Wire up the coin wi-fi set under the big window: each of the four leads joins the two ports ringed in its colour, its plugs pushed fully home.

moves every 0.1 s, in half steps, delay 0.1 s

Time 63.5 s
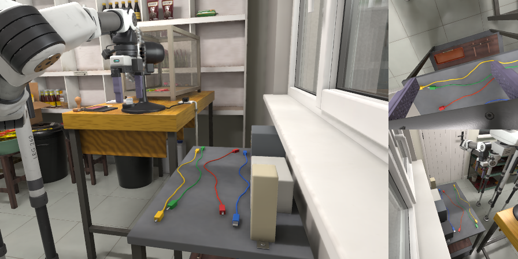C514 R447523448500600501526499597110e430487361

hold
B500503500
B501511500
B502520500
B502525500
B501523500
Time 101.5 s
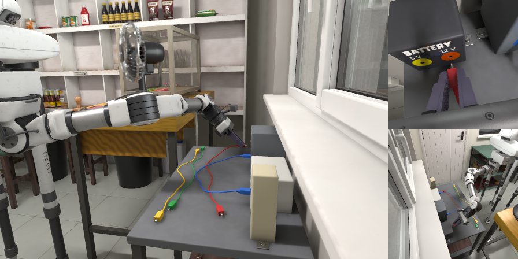C514 R546579501566574487480500402014e460528431

R511502498
R513502496
R513500496
R513500499
R514500498
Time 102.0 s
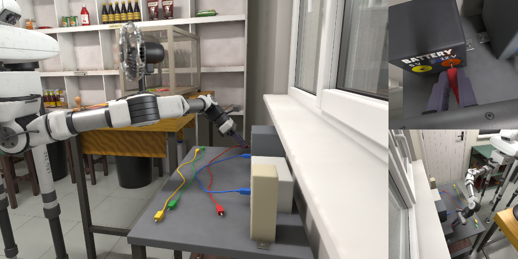C514 R549579500565574487480500402014e460529432

R519500496
R527498494
R531498492
R529498492
R530498494
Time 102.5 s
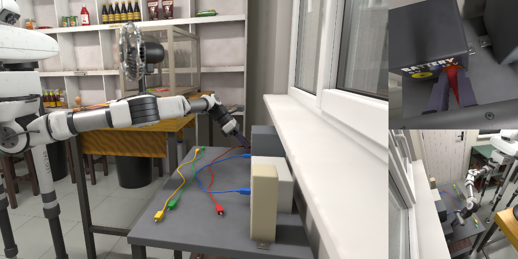C514 R551579500563576487480499402014e460530435

R521498496
R510498499
R503498500
R503498500
hold
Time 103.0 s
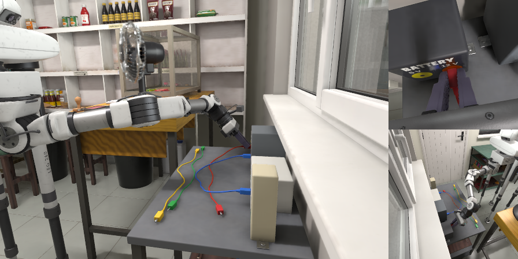C514 R551579500565575487480500402014e461530434

hold
R503498500500500497516
hold
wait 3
R501500499500500500500
R499496499
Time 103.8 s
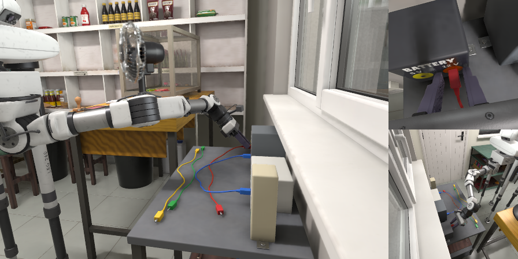C514 R552579500566574487480500402030e460530434

R494488500500502500500
R487478498500506500500
R476468492500514500500
R468468472500520500500
R465478448500522500500
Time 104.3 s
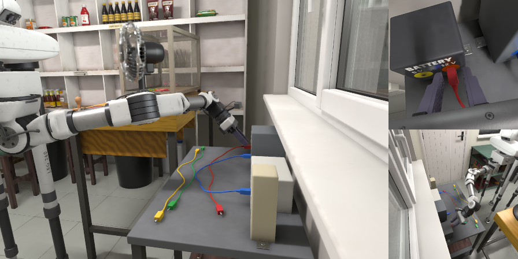C514 R549575499565574484475500403030e460527433

R464492424500524500500e495472442
R462498410500524500500
R461500403500524500500
R461500400499524501500
R461500397500524503500
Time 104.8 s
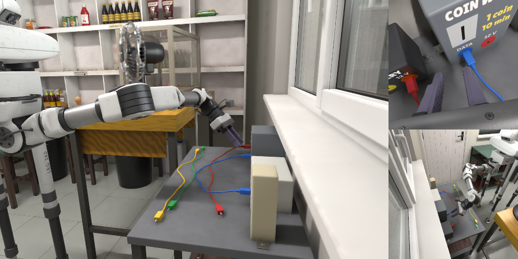C514 R539572479560574471456501410030e459521418

R459500398501522501500
R459502398500524500500
R461502400499524501500
R461500400499524501500
R459500398500524500500
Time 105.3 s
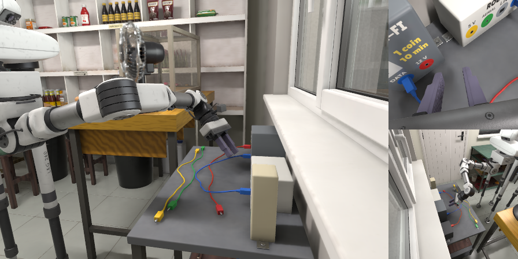C514 R530572455554574460439501421030e454517398

R459500398500524500500
R461500400500524500500
R459500401499524501500
R459500401500522503500
R463506403501522501500
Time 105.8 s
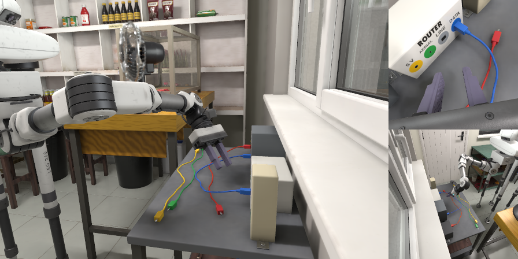C514 R519572425542574448422500437030e444514380

R468514404500524500500
R474522414500524500500
R484526433500524500500
R491524456499520501500
R496516479499512501500
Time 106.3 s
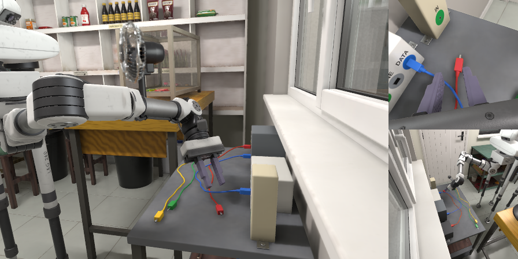C514 R512576401530575441411501455030e436515368

R499508493500506500500
hold
hold
hold
R504514493500504500500
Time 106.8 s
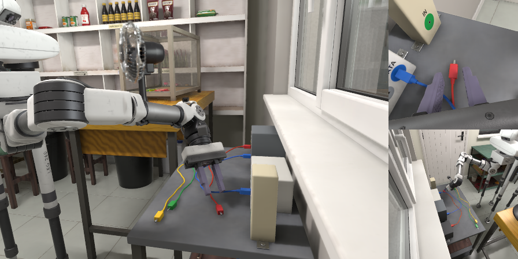C514 R512578399526575439408500461030e436516368

R509528486500506500500
R512540481500506500500
R511542479499506499500
R506532486
R503516494500502500500
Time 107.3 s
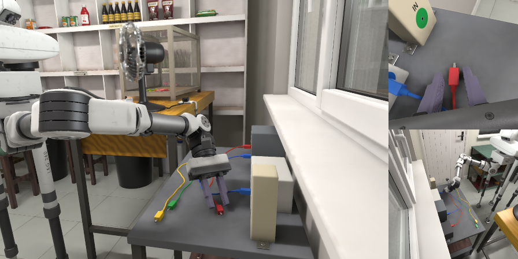C514 R514587394523574437406500465030e438521368

R501506499
hold
hold
R500502500500500500470
hold
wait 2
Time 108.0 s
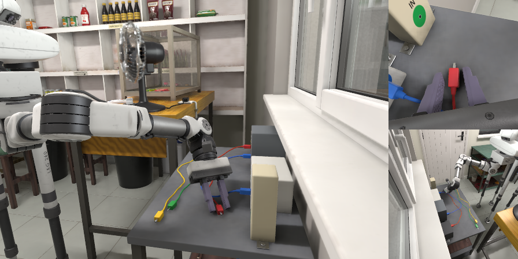C514 R514588394523574437406500466030e438522368

hold
hold
R499500499
R497494500
R496484501499498501500
R487468507500490500500
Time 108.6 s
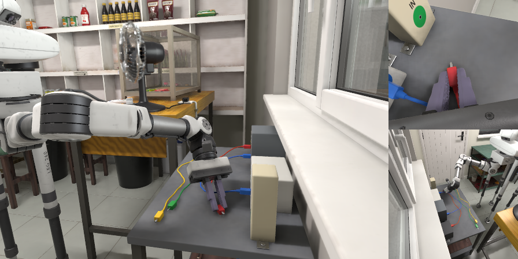C514 R514587394523574437406500466014e438522368

R477458516500482500500
R464454534500474500500
R455456554500468500500
R458464569501464501500
R469472584501464501500
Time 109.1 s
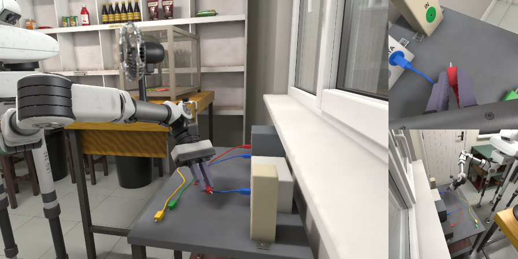C514 R505576403537574444416500446014e432514365

R484484591500464500500
R496492595500464500500
R508498594500464500500
R518500595500464500500
R527500593500464500500e539534527
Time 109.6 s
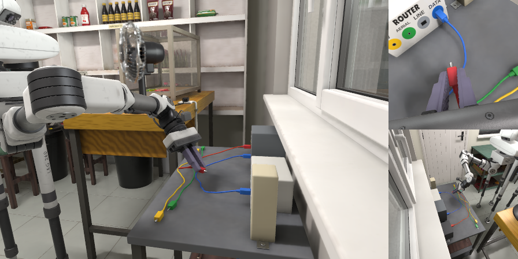C514 R502573425552574457436500423014e435511369

R534500589501464501500e537542525
R544502582501464501500
R553500579500464500500
R562500571500468500500
R569502562501472499500
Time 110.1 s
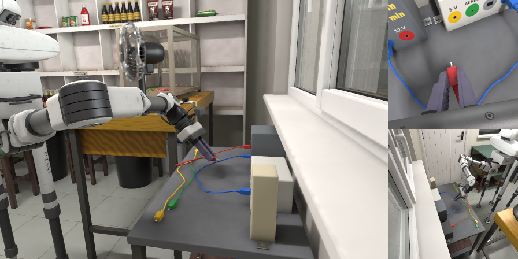C514 R514573450563575478467499406014e444517378

R576508549501480499500
R581516536501488499500
R576522519
R562524505499498499500
R541518497
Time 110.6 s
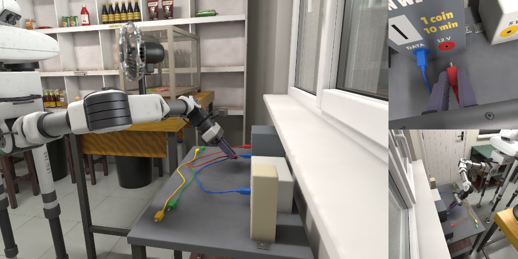C514 R533576461565575486480500402014e451523388

R521512496
R509504497
hold
hold
R506502497
R510504496503500500500
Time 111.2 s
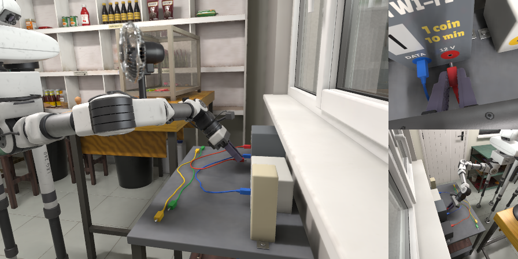C514 R537579461566574486480500402014e453525391

R513504496
R513500496
R514500498
R514500498
R517500498
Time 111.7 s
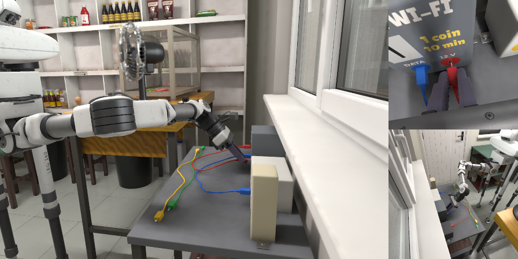C514 R541579460566574487480501402014e453526391

R523500495
R529500492
R529500492
R531500492
R529502492
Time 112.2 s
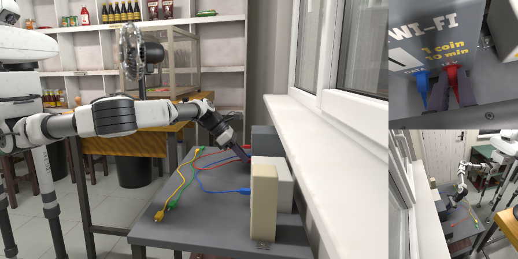C514 R543579459564576487480500402014e454527392

R517502495
R506502497
R504502499
R504500499
hold
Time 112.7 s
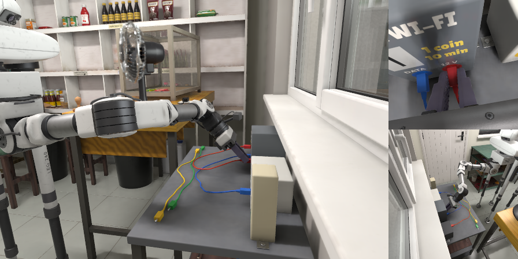C514 R543579459565575487480501402014e454527392

hold
R504500499499500499517
hold
hold
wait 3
R497496500500502500500
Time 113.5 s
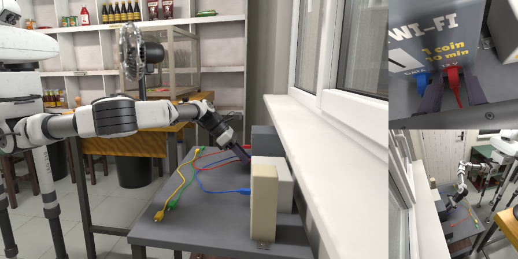C514 R543579459566574487480500402031e454527392

R494490500
R483478499500510500500
R469468493500524500500
R455468482500532500500
R444478464500536500500
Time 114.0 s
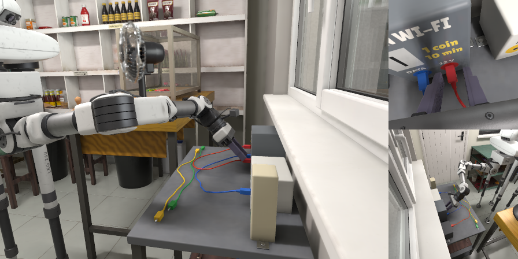C514 R540575459564574481471500404031e453524393

R437490444500540500500
R431496433500540500500
R431500427500540500500
R430500426500540500500e476482462
R429500424499540501500
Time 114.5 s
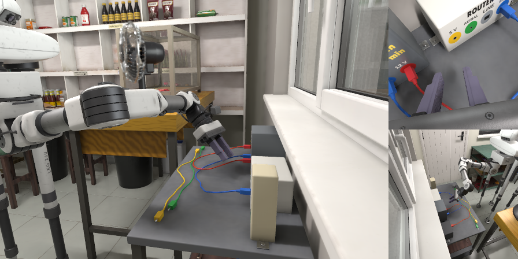C514 R523572444554574461441501420031e450520386

R429500424499538501500
R432502424500538500500
R430500423500540500500e467480462
R429500424500540503500e463464469
R427500426500540503500e461472465
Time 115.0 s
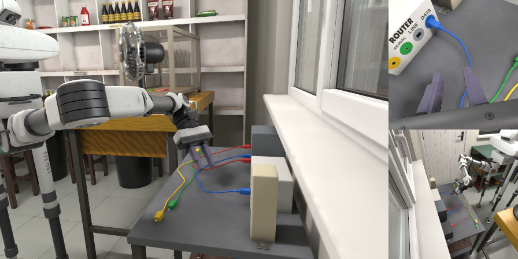C514 R505572424538574444416501445031e442516376

R430500426500540500500e463488461
R430502426500540500500
R430506426500540500500e456480465
R433516429500540503500e456470473
R440524439499538501500
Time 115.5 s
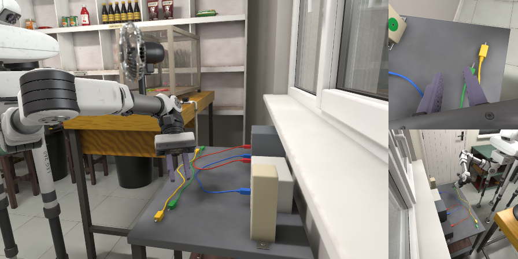C514 R487573404515574435402501478031e431510366

R453534453500538500500
R467532471500532500500
R482520487500524500500
R493508496500512500500
R499504499
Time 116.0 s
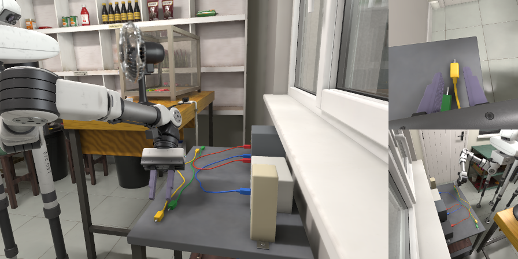C514 R476579393495574433400501509031e427511361

hold
hold
hold
R500512494501500501500
R500524486
R499534479
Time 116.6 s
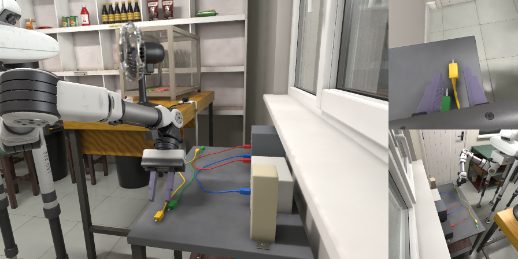C514 R476581392493574434401500510031e427512361

R499536479
R499526484
R499514493
R500506497
hold
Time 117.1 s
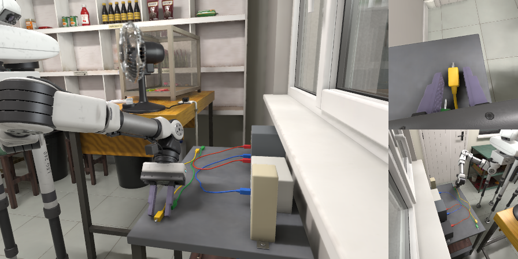C514 R476588388493575434401500511031e426515359

hold
R500502500499500501469
hold
hold
R499502499501500501500
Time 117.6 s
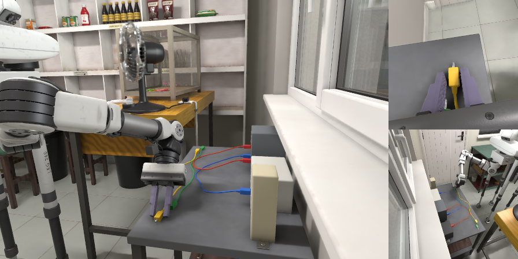C514 R476588388493574433401500510016e427515359

R497502500
hold
R500494500
R500482500
R504462499500494500500
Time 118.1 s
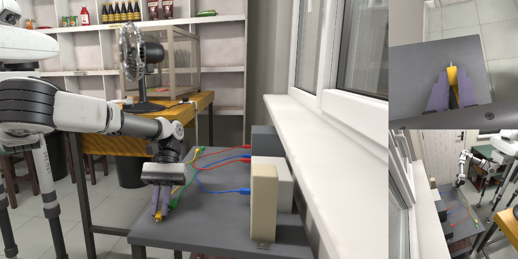C514 R476587388493574433401499510014e426515359

R514442498500486500500
R526438498500476500500
R540446501500468500500
R549462506500464500500
R555478514500462500500
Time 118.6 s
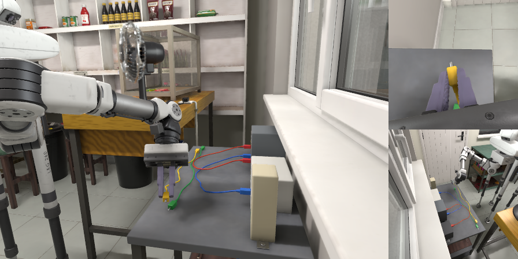C514 R483573388506574433400499491014e422507360

R553490521500462500500
R551498528500462500500
R550500533500464500500
R546500537500464500500
R543500539501462499500e510518499
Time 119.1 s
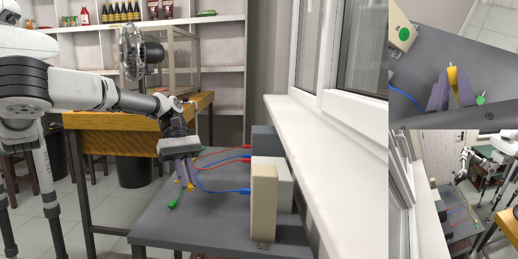C514 R495572394526574438408499461014e424506362

R541500541501462499500e510534490
R540502542501462499500e510536490
R540502545500462500500
R538500546500462500500
R537500545500464500500
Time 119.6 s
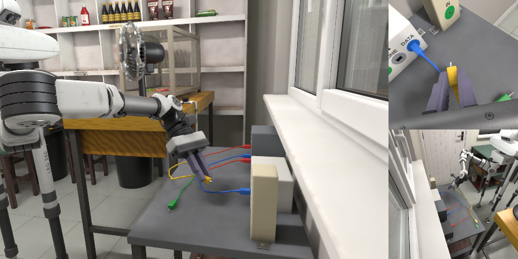C514 R506572405545575451427499432014e427512361

R537500545501464499500
R537500545501462499500
R535500546500462500500
R537500545500462500500
R538502546500464500500
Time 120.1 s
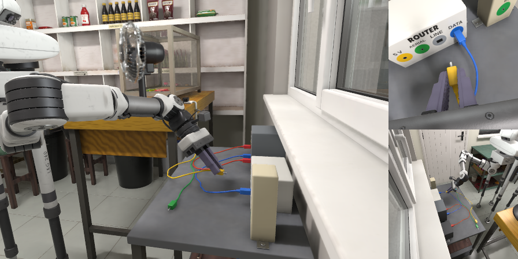C514 R516571419560574471457499409014e429514362

R537502545500468500500
R540506542500474500500
R541514538501484499500
R539524532501492499500
R535530525500498500500
